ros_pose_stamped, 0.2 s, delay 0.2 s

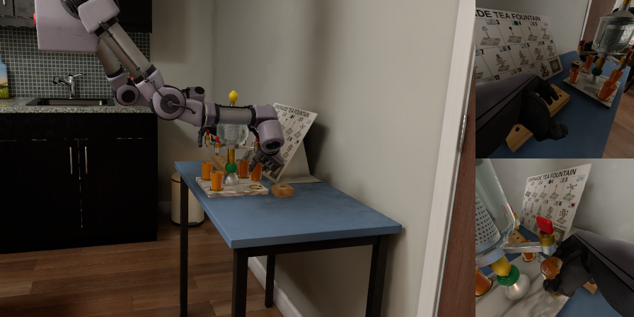R 579 -98 90, -31 57 -76, 88 47 0, 34, tips 15 21 125, 22 70 126, 5 70 125, -12 42 56, -28 39 51. L 506 266 102, -32 -53 -78, -85 52 0, 52, tips 15 -13 124, 23 -80 125, 5 -80 125, -11 -40 66, -27 -38 59. Base. Camera 31 -1458 440, 32 92 -21, 95 -32 3
right_pose: {position: {x: 0.5791, y: -0.0975, z: 0.0900}, orientation: {x: -0.484, y: -0.805, z: -0.176, w: 0.296}}
right_gripper: {position: 0.0342}
right_thumb: {thumb_x: 0.0152, thumb_y: 0.0205, thumb_z: 0.1246}
right_index: {index_x: 0.0225, index_y: 0.0697, index_z: 0.1256}
right_middle: {middle_x: 0.0050, middle_y: 0.0698, middle_z: 0.1253}
right_ring: {ring_x: -0.0117, ring_y: 0.0423, ring_z: 0.0559}
right_little: {little_x: -0.0276, little_y: 0.0395, little_z: 0.0511}
left_pose: {position: {x: 0.5063, y: 0.2663, z: 0.1021}, orientation: {x: 0.460, y: -0.825, z: 0.160, w: 0.286}}
left_gripper: {position: 0.0520}
left_thumb: {thumb_x: 0.0151, thumb_y: -0.0132, thumb_z: 0.1244}
left_index: {index_x: 0.0235, index_y: -0.0800, index_z: 0.1254}
left_middle: {middle_x: 0.0050, middle_y: -0.0803, middle_z: 0.1250}
left_ring: {ring_x: -0.0113, ring_y: -0.0401, ring_z: 0.0661}
left_little: {little_x: -0.0271, little_y: -0.0377, little_z: 0.0591}
base: {forward: 0.0000, left: 0.0000, turn_left: 0.000}

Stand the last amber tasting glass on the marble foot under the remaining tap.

right_pose: {position: {x: 0.5797, y: -0.0983, z: 0.0810}, orientation: {x: -0.484, y: -0.805, z: -0.176, w: 0.295}}
right_gripper: {position: 0.0196}
right_thumb: {thumb_x: 0.0159, thumb_y: 0.0320, thumb_z: 0.1228}
right_index: {index_x: 0.0216, index_y: 0.0633, index_z: 0.1244}
right_middle: {middle_x: 0.0050, middle_y: 0.0634, middle_z: 0.1232}
right_ring: {ring_x: -0.0116, ring_y: 0.0424, ring_z: 0.0558}
right_little: {little_x: -0.0274, little_y: 0.0395, little_z: 0.0510}
left_pose: {position: {x: 0.5061, y: 0.2662, z: 0.1020}, orientation: {x: 0.460, y: -0.825, z: 0.160, w: 0.286}}
left_gripper: {position: 0.0516}
left_thumb: {thumb_x: 0.0151, thumb_y: -0.0135, thumb_z: 0.1244}
left_index: {index_x: 0.0238, index_y: -0.0798, index_z: 0.1254}
left_middle: {middle_x: 0.0050, middle_y: -0.0804, middle_z: 0.1250}
left_ring: {ring_x: -0.0116, ring_y: -0.0407, ring_z: 0.0655}
left_little: {little_x: -0.0274, little_y: -0.0379, little_z: 0.0593}
base: {forward: 0.0000, left: -0.0001, turn_left: 0.000}
